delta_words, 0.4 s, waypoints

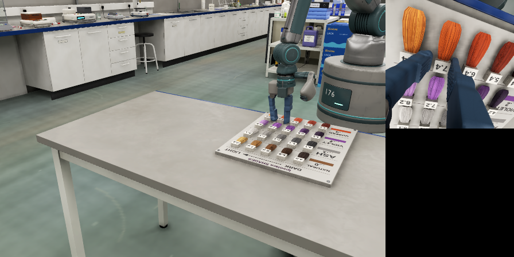R 350 453 1150, 7 100 -5, 83 -9 -55, 31. Base. Camera 478, 0 39 92, 100 0 0

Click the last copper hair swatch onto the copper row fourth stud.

R up 97 away 1 B500500500
